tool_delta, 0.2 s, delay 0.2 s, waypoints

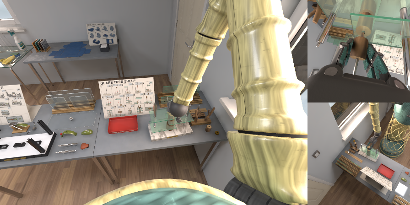R 120 646 610, 3 71 71, -100 0 4, 38. Base. Head -23 45. Camera 894, 0 71 71, 100 0 0

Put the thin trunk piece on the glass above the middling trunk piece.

R517500517501499501523 B500500500 E501500
